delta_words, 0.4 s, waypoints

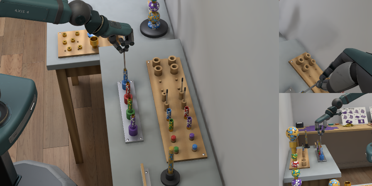R -78 1027 1166, 11 99 3, 95 -11 30, 0, tips 16 38 125, 16 55 126, 6 44 68. Base. Camera 1210, -2 73 68, 100 2 0

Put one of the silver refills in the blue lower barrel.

R down 40 near 2 tipaway 0t501505498i501494498m500500500 B500500500
